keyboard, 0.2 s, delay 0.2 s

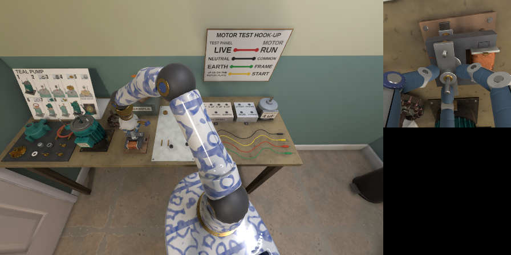R -308 661 459, -12 99 6, -60 -3 -80, 25, tips 0 -20 146, 19 11 147, -17 10 147. Camera 1549, 0 80 60, 100 0 0

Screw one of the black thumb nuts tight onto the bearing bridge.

> d2 r20 e1
